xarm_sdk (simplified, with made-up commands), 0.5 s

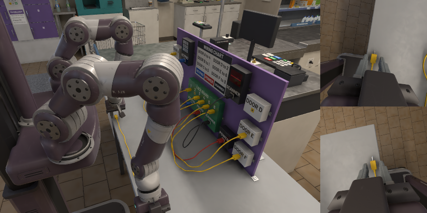R 249 -400 878, 0 -42 -91, -100 0 0, 34. L 249 258 878, 0 42 -91, 100 -1 -1, 34. Base. Camera 149 -696 1537, 30 78 -55, 93 -36 0
right.set_servo_cartesian([248.9, -399.8, 877.9, 179.8, -25.0, -89.8])
right.set_gripper_position(306)
left.set_servo_cartesian([248.9, 258.1, 877.9, -179.7, -25.1, 89.4])
left.set_gripper_position(306)
base.move(0.0, 0.0, 0.0)

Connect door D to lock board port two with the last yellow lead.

right.set_servo_cartesian([249.1, -399.3, 862.3, 179.8, -24.9, -89.8])
left.set_servo_cartesian([249.2, 258.2, 862.4, -179.8, -25.1, 89.4])
base.move(0.1, 0.1, 0.0)
